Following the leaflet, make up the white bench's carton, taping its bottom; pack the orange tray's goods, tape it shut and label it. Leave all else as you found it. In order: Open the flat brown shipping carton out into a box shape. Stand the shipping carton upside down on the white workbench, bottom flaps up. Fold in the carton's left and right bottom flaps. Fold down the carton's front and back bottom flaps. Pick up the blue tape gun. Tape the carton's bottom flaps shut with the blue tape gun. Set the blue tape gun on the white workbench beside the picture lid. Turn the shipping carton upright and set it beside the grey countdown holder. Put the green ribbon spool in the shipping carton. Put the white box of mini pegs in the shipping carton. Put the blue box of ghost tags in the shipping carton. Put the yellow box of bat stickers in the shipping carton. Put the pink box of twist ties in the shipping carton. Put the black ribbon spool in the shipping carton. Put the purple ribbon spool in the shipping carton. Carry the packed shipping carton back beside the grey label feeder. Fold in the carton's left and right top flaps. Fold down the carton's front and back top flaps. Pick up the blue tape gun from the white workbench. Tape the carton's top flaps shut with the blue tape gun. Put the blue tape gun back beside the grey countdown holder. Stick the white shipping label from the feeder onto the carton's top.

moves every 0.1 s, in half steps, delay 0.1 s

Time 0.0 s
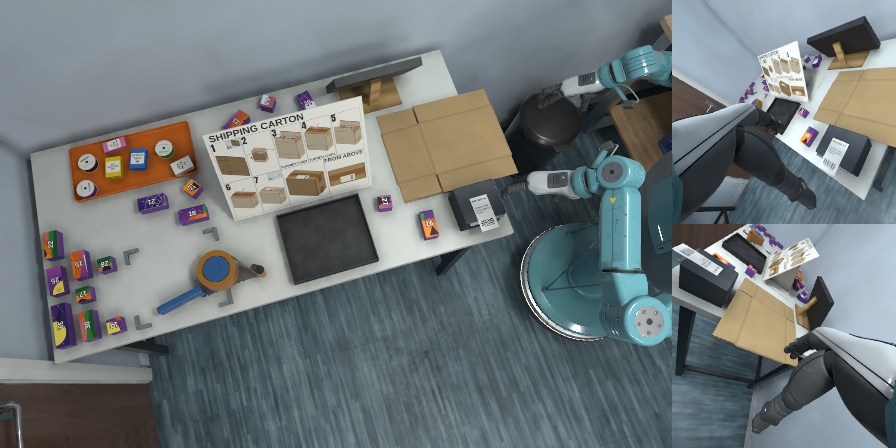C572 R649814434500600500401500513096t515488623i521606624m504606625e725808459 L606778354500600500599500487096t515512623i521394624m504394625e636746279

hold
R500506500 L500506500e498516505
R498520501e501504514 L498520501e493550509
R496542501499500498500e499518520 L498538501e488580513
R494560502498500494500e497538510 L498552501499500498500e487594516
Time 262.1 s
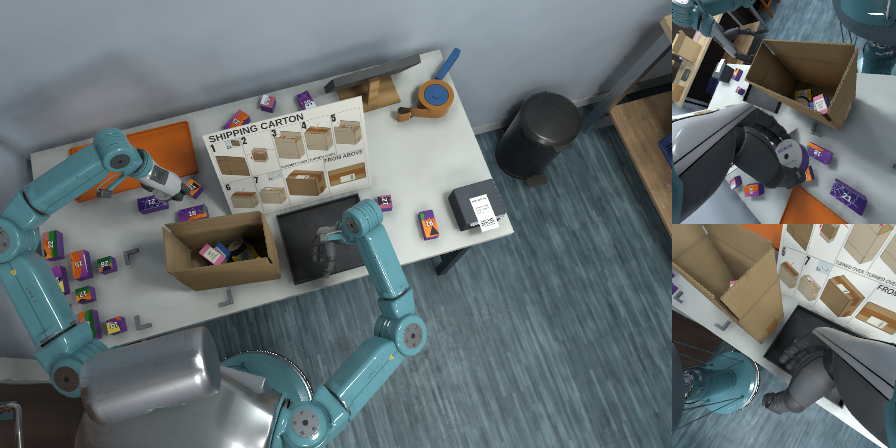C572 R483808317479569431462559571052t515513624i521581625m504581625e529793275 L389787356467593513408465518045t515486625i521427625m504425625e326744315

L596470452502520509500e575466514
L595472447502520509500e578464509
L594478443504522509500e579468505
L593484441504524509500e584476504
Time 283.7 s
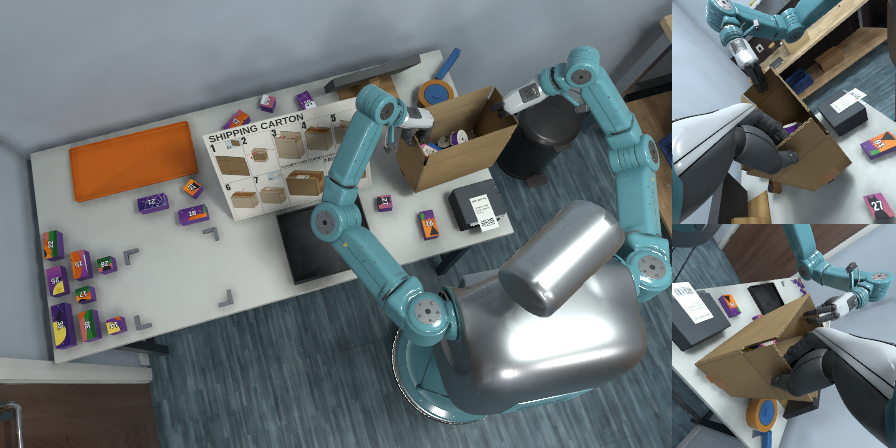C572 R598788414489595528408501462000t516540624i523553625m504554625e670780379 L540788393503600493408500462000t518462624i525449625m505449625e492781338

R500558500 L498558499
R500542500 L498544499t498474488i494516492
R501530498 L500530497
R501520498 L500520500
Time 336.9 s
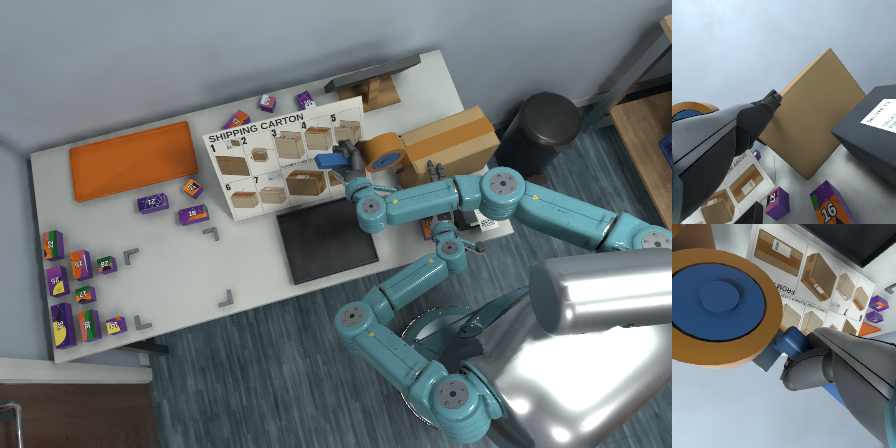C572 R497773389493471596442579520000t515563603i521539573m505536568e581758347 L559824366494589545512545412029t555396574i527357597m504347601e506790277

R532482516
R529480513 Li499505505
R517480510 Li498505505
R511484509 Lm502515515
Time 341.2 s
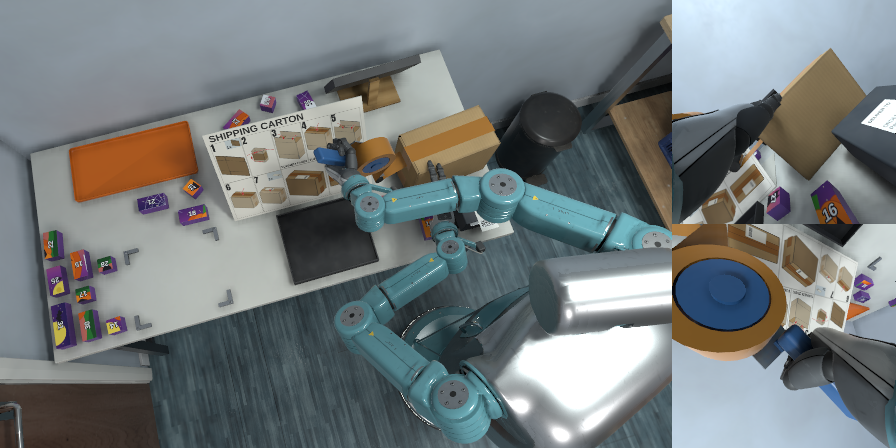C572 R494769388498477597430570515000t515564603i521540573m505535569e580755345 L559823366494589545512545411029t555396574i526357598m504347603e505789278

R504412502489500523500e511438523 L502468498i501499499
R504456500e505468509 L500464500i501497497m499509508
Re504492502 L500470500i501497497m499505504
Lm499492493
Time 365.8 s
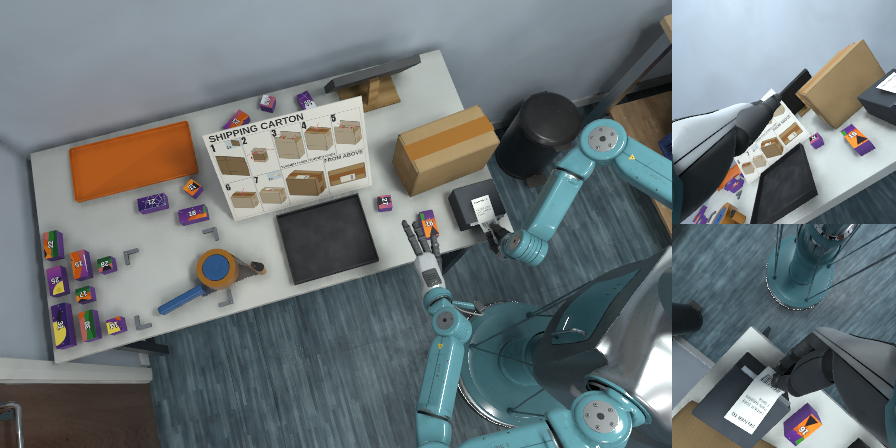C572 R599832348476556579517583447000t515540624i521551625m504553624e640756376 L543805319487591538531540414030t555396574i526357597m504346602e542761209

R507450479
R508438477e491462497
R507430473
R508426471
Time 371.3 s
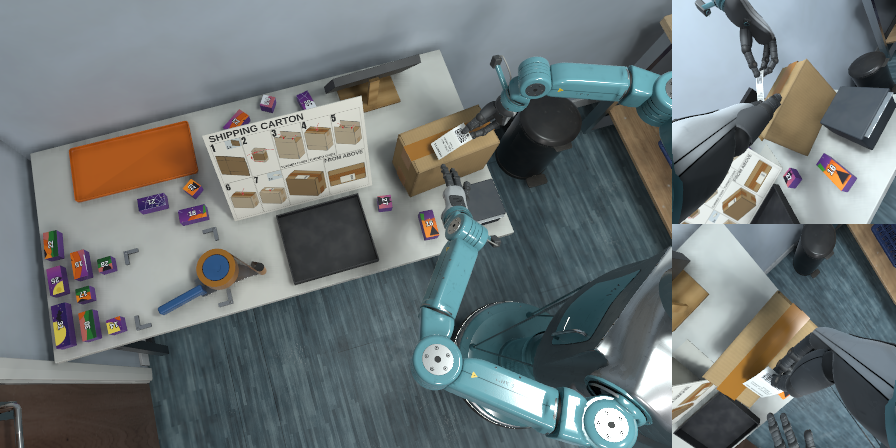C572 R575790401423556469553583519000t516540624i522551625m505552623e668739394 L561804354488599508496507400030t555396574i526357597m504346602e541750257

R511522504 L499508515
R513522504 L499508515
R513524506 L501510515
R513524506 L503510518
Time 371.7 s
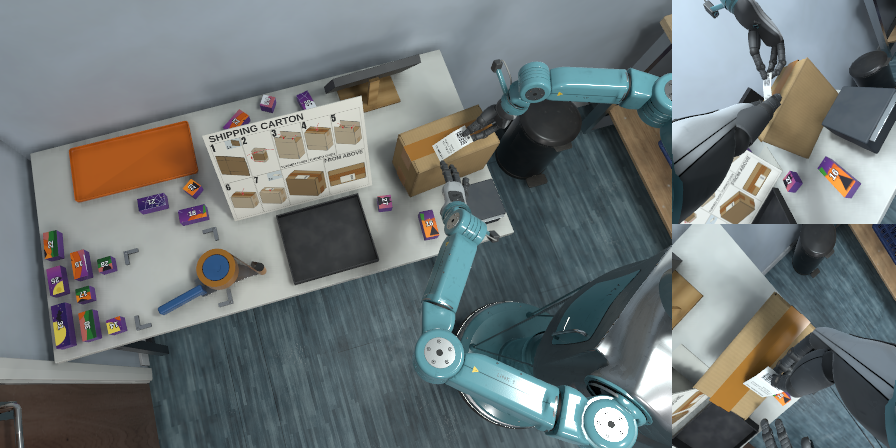C572 R577795402423556470553583519000t516540624i522551625m505552623e670741395 L561805357489599507496507400030t555396574i526357597m504346602e542751260

R511522504e509502503 L501508534
R508522503 L501508553e524500548
R503516503 L503512560e529502552
R503512503 L502516551e529504547
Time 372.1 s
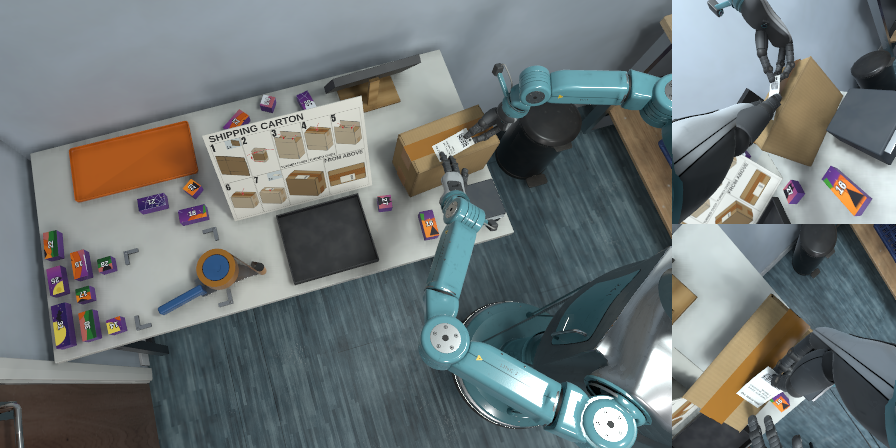C572 R579800403423556470553583519000t516540624i522551625m505552623e672743395 L561807365489599507496507400030t555396574i526357597m504346602e545752267

R502508501 L501524528e518512527
L501524509
L500522500
L500520500
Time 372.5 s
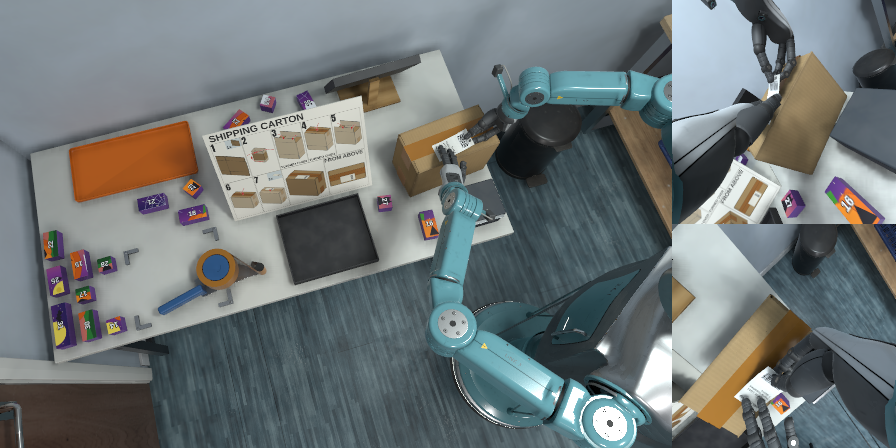C572 R579801403423556470553583519000t516540624i522551625m505552623e672743395 L561812371489599507496507400030t555396574i526357597m504346602e550754273

L500518500
L500516500
hold
R500500500 L500510500
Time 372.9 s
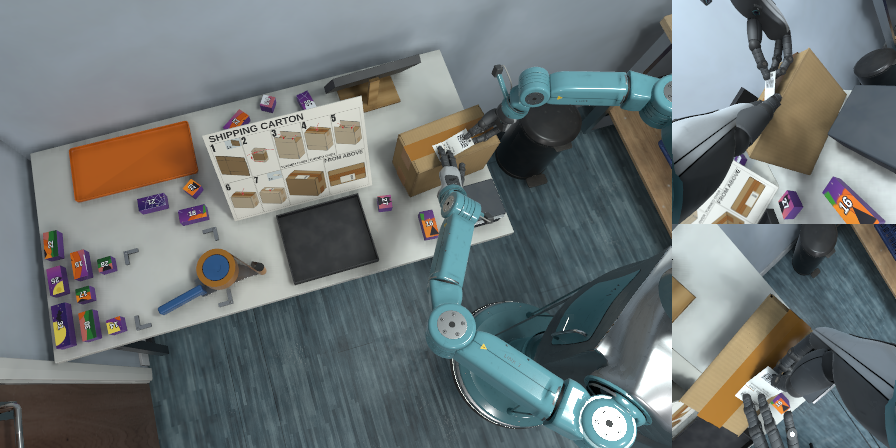C572 R579801403423556470553583519000t516540624i522551625m505552623e672743395 L561815371489599509496509400031t555396574i526356596m504345600e550756273

Lm501502502
L501508498496498501500
Li501502502m501503503
Lm501503504
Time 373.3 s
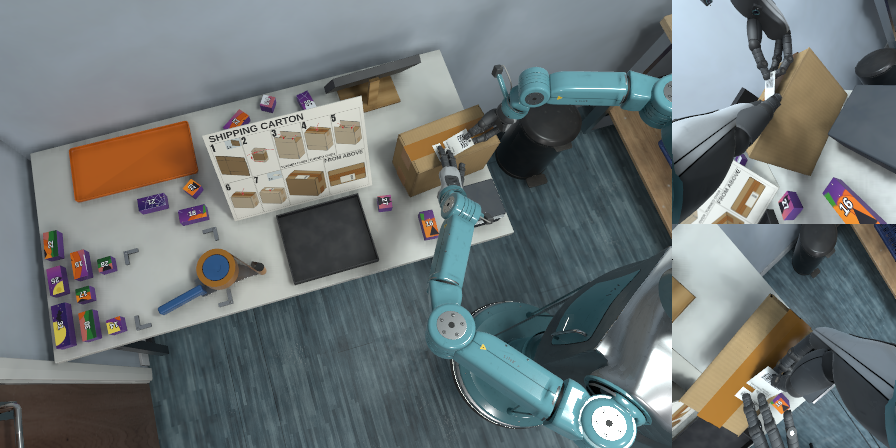C572 R579801403423556470553583519000t516540624i522551625m505552623e672743395 L561815371488599510496509401031t555396574i526356596m504345599e550757273

Rt502508498i499496499m500498499 Lm501504504
Rt501503500i500499500m500499500 Lm501504505
Rt500499500i500501500m500501500 Li501502503
Rm500501500 Lm501504505
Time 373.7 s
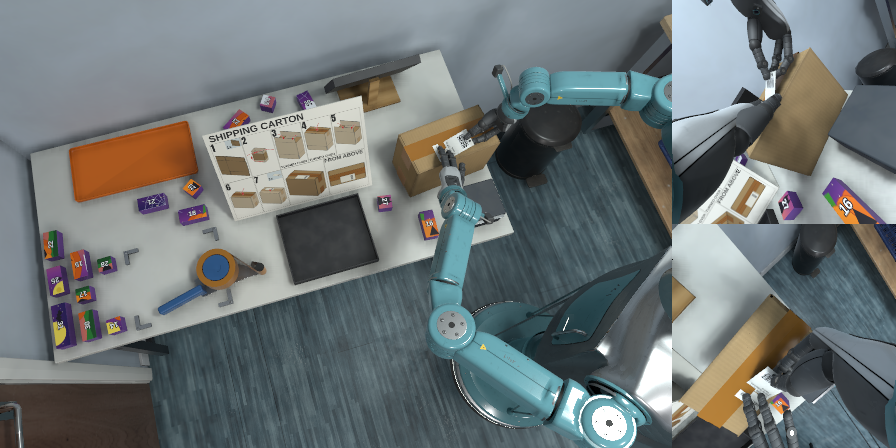C572 R579801403423556470553583519000t516540625i522551626m505552624e672743395 L561815371488599510496509401030t555396574i527356596m504345600e550757273

Rt500498499i500502499m500502499 Lm501505505
Rt500497500i500503500m500503500 Lm501505505
Rt500494500i500508500m500506500 Li500501501m500505505
Ri500511500m500507501 L499508497i500502502m500505506
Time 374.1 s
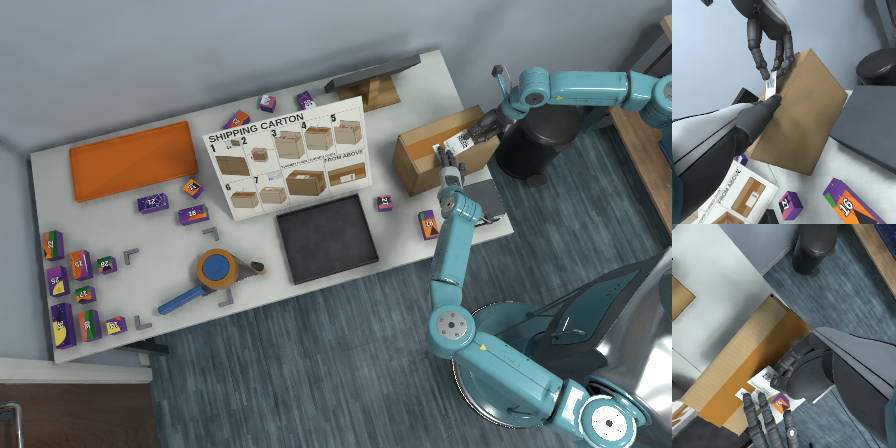C572 R579801403423556470553583519002t516537624i522554625m505555623e672743395 L561815371488599510496510401030t555396574i527356597m505346601e550757273

Rt499496500i499511499m500506501 Li500501501
Ri499506499m499505501 Li500502502
Ri500501500m499504501
R505500504t500499500i500498501
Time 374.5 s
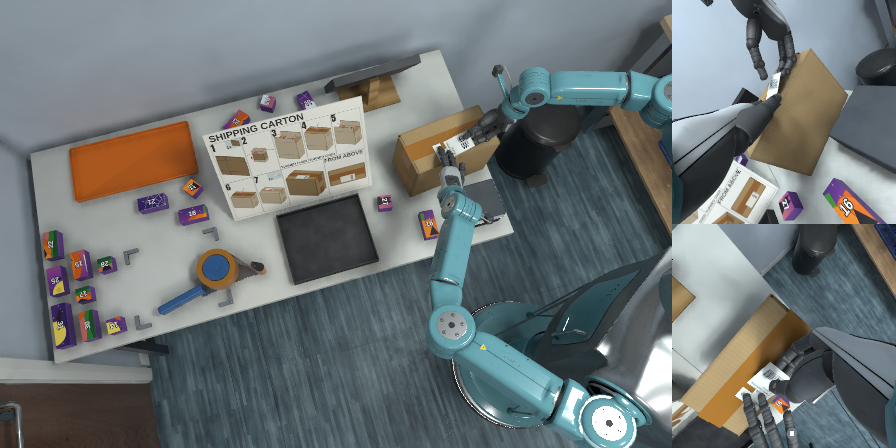C572 R579801403423556470553583519016t515533624i521565624m504563625e672743395 L561815371488599510496510401030t555396574i527357597m504346601e550757273

R511500506m500502501 Lm500505506
R520500509i500498500
R529498514
R538494519 Li499501501m499505505
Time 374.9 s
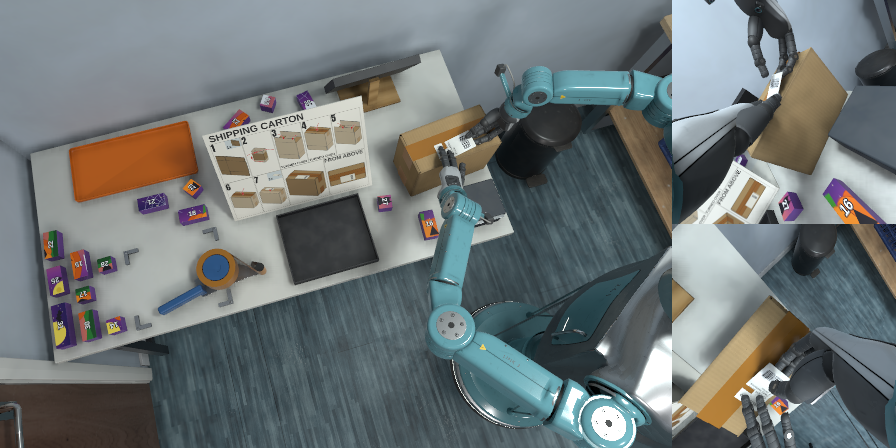C572 R582801404423556470553583519016t515532624i521563625m504565626e674743396 L562815371488599510495510401030t555396574i527357597m506346601e550757273

R537490516501500498500m500499500 Lm499504505
R515488507504498489500m500497499 Lm499505505
R491488497509496478500
R475488492513494473500 Lm498507507
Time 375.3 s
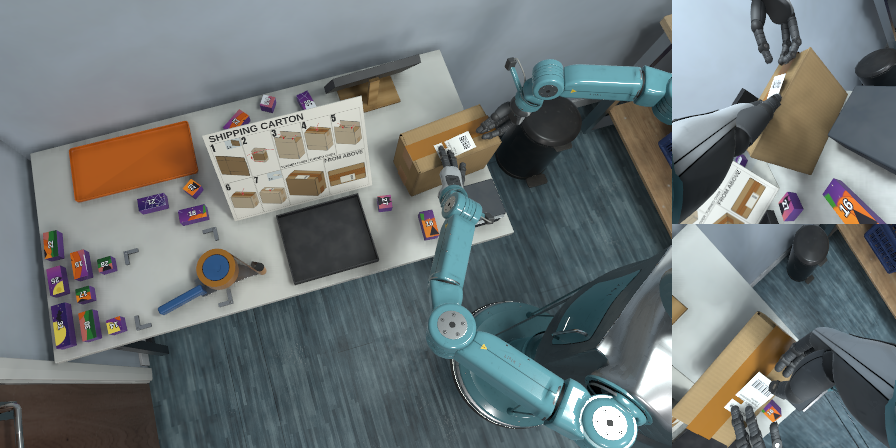C572 R587799406426560470557580521016t515532624i521562625m504564625e678742396 L562815371488599510496510401030t555396574i527357597m505346601e550757273

R472488491513496473500m500499500 Lm498506506
R463490486509498478500
R447494480508498484500
R435508474505498491500
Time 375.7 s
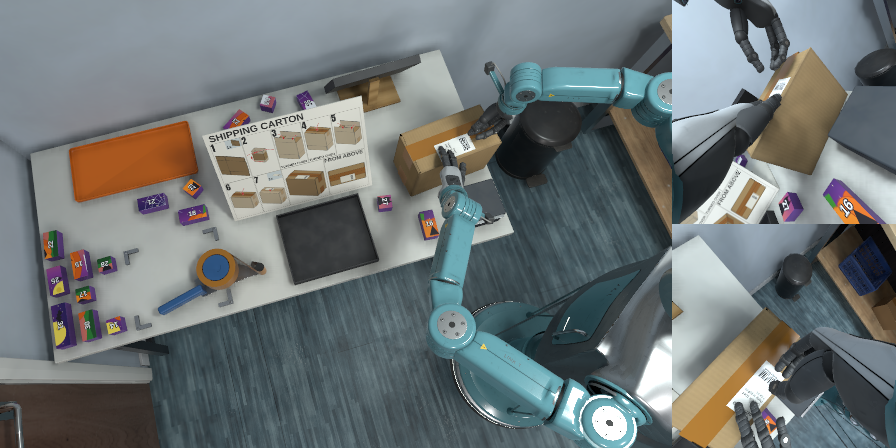C572 R581797404439575474569567528015t515532624i521562625m504562625e664738392 L562815371488599510495510401030t555396574i527357597m505346601e550757273

R430522470
R452530480
R479528493 Lm498506507
R496522501
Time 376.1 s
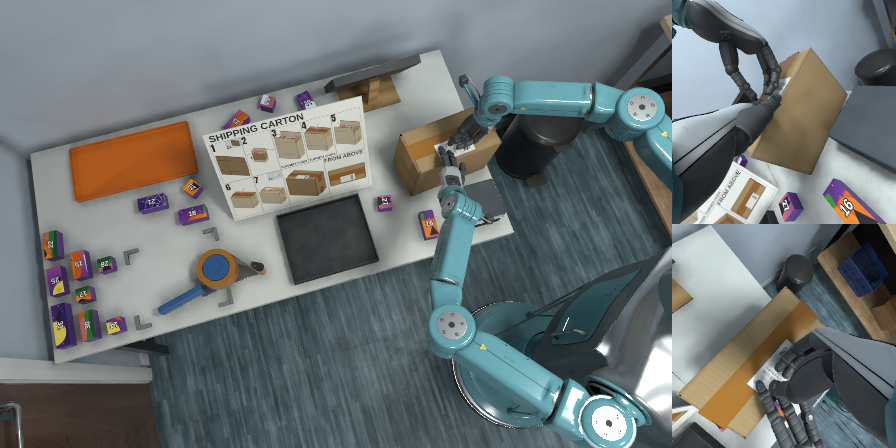C572 R569801399441577475571564530015t515532624i521562625m504562625e649740385 L562815371488599510495510401030t555396574i527357597m505346601e550757273

R499514502 Lm498507507
hold
R498508499m500502501 Li500500501
hold
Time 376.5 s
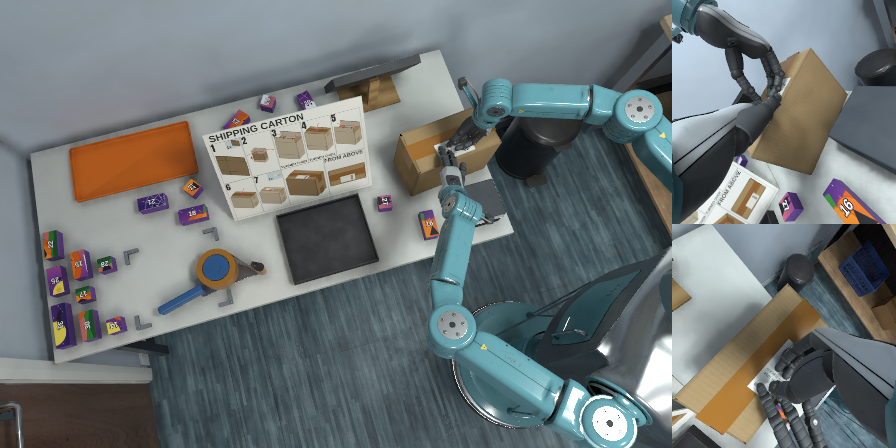C572 R569803399441577475571564530014t515532624i521562625m504560624e649741385 L562815371488599510495510401029t555396574i527357597m504347602e550757273

Rm500504501
R498506499
R503506503m500505502 Lm498507507
R513506506
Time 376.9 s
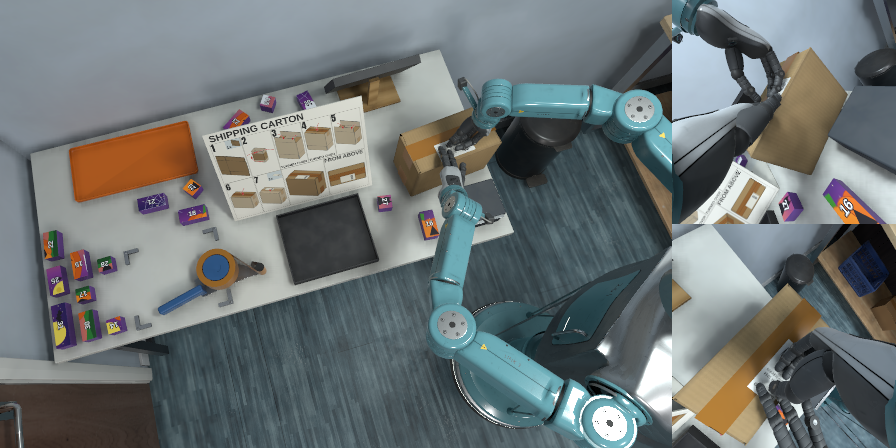C572 R569803399441577475571564530014t515532624i521562625m504559624e649741385 L562815371488599510495510401030t555396574i527356597m504347602e550757273

R522506509m500506502 Lm499507508
R526506511m500507502 Li500501500
R527506513m500508503
R527506513
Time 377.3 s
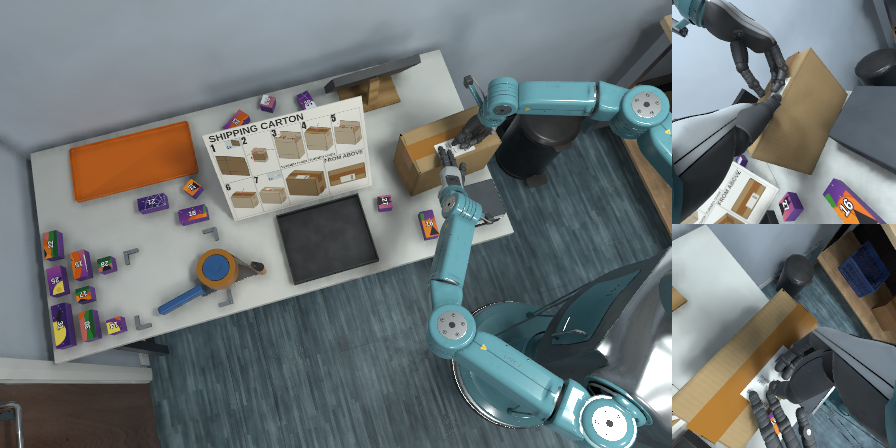C572 R573803401441576475570564530013t515532624i521562625m504559624e653741387 L562815371488599510495510401029t555396574i527357598m504347602e550757273

R525506513m500509503 Li500499499
R522506511m500509503 Li500499498
R515506507m500510503 Lm499506506
R507506504 Li500500499
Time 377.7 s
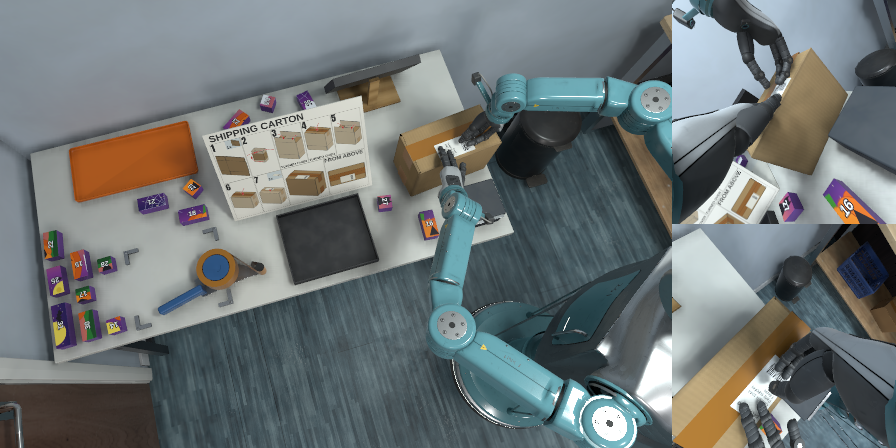C572 R578803403441576475570565530014t515532624i521562625m504560625e657741390 L562815371488599510495510401029t555396574i527357598m504347603e550757273

Li500499497
Rm499510502 Li500499497
R503502503t500497500i500503500m499514502 L497508497i501499496
R509482505t500491500i500509500m499521501 L497496497i501498495m499506506
R521460507t500486500i500514500m500526500 L497484497i501498495
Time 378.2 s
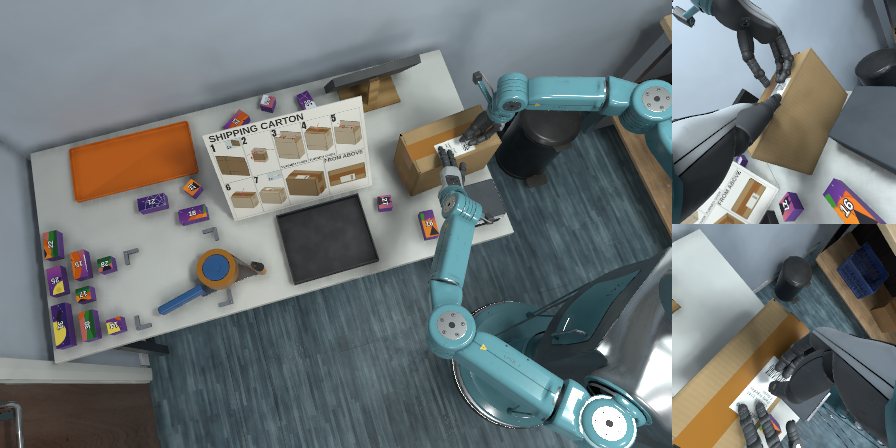C572 R578803403441577475570564530018t515531624i521563625m504565625e658740390 L562815371488599510495510401029t555396574i527357597m504347602e550757273

R541446509t500484500i500515500m500524498 L494474494i500499499m499505505
R561442514m500505499 L491468491
R576454519m500495500e575470521 L489468488m501497497
R586466520 L484468484i499501503m501495495
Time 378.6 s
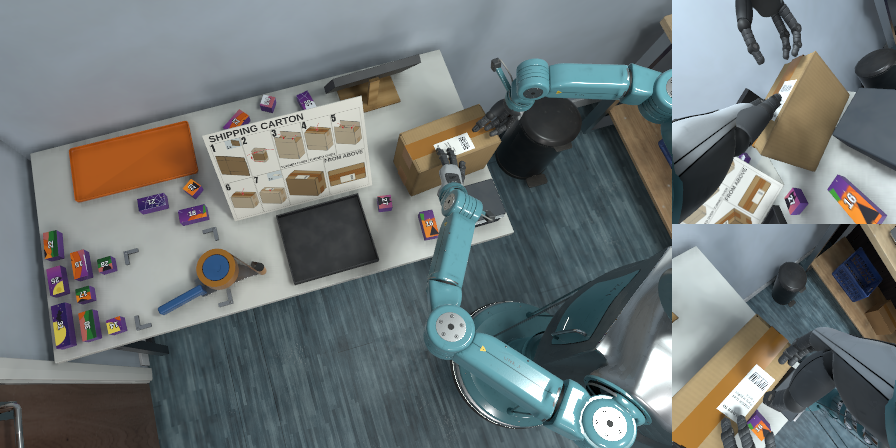C572 R588792405441576475570564530054t515515624i521579625m504588625e667735393 L560809369488599508496508400027t555396574i527355595m503352608e549754272

R590472521 L463466460m501495495
R590472521m500498500 L440462434e461474432
R590472521 L425460420i500501500e460472417
R582476519 L430464424i500501500m500499499e468476420
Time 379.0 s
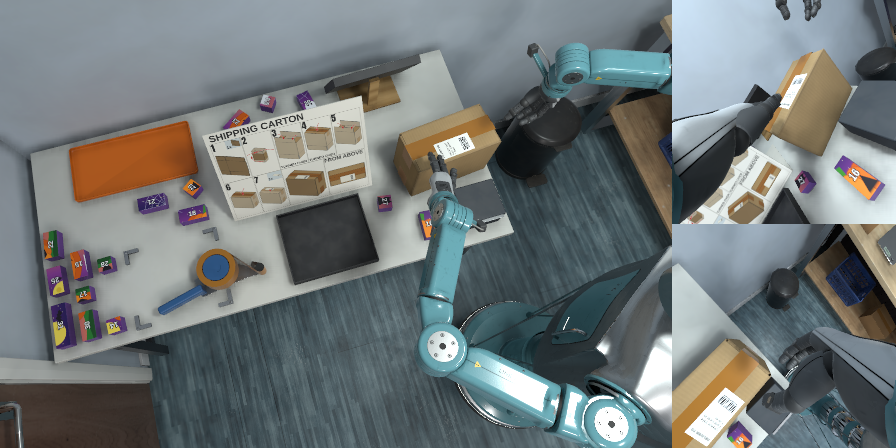C572 R607785410440576475570565530052t515513624i521580625m504581625e686732397 L551801359488599508496507400029t555396574i526356597m504347603e543749263

R553486513 L458478455
L484492484i500501500
Li500501500
Li501497496
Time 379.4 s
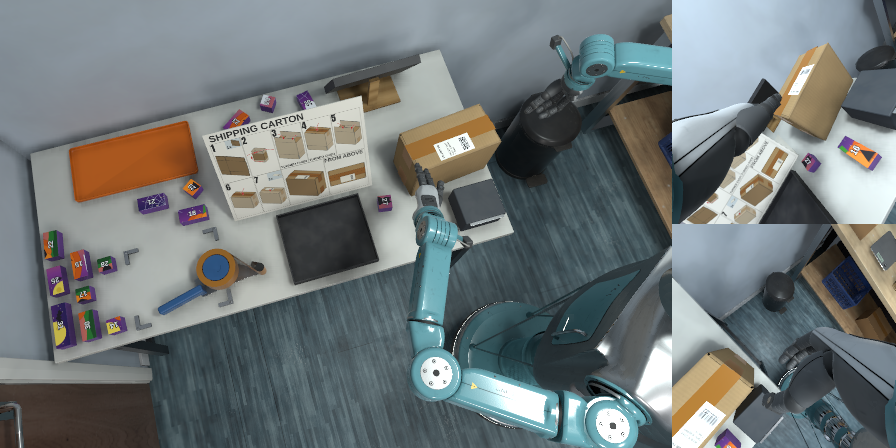C572 R617783412441576475570565530052t515513624i521580625m504581625e697731396 L543797351488599508496507400028t555396574i526360601m504346602e539746252

R500500500
hold
hold
Li500497496
hold
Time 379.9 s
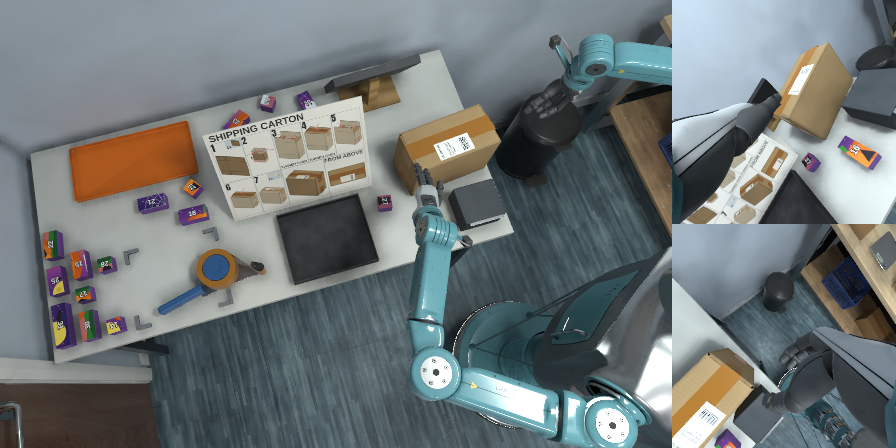C572 R616783413441576475570564530052t515513624i521580625m504581625e696731396 L543797351488599508496507400028t555396574i526359601m504346602e539746252

Li500501500
Li500497496
hold
hold
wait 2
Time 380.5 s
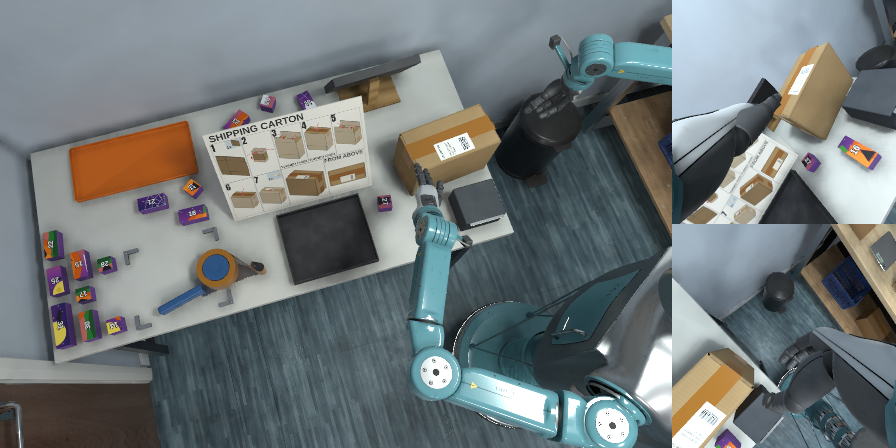C572 R616783413441576475570564530052t515513624i521580625m504581625e696731396 L543797351488599508496507400028t555396574i526360601m504346602e539746252

Li500501500
Li501497496
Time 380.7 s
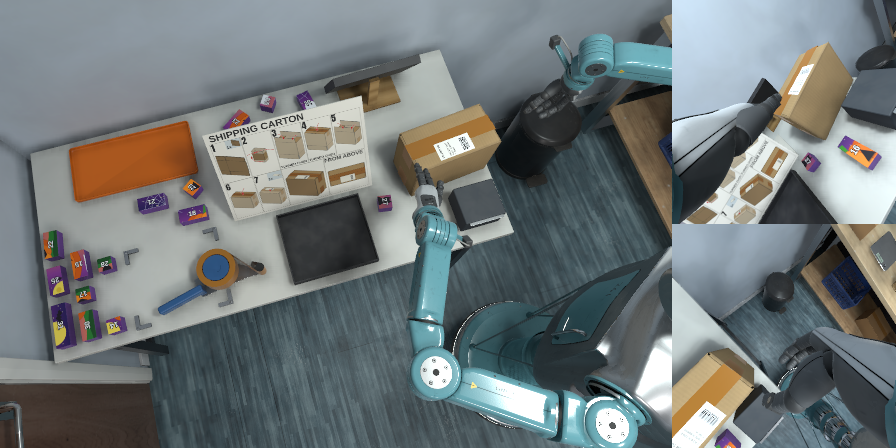C572 R616783413441576475570564530052t515513624i521580625m504581625e696731396 L543797351488599508496507400028t555396574i526359601m504346602e539746252

hold
hold
hold
Li500497496
Li500501500
Li500497496
hold
hold
hold
Li500501500
Li500497496
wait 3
Li500501500
Li501497496
done
